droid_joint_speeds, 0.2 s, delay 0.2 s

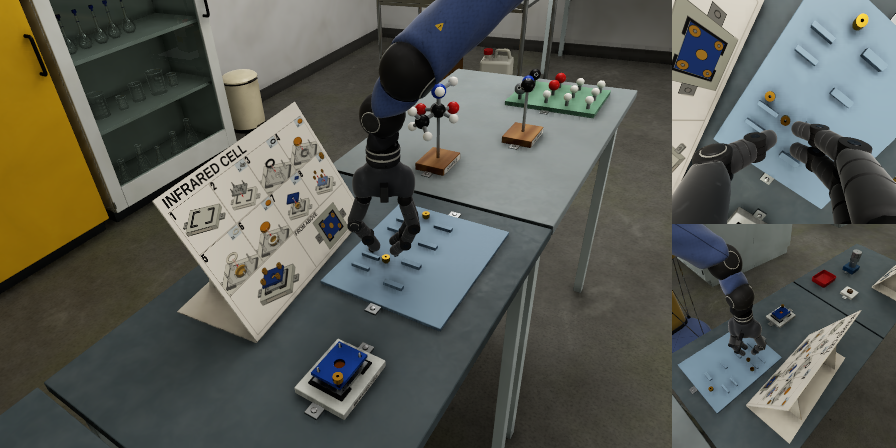R joints 121 4 -144 88 -38 31 -33, 872 -17 61, 3 1 -100, -89 -46 -3, 17, tips 0 -21 177, 15 19 178, -15 19 178. Torso joints 622. Camera 490 718 684, 46 -69 -57, -86 -49 -10

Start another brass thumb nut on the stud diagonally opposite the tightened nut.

[-0.02, 0.00, 0.00, -0.03, 0.00, 0.03, -0.03, 0.89, 0.000, 0.000, 0.000, 0.000, 0.000, 0.000, 0.000, 0.000, 0.000, 0.000]
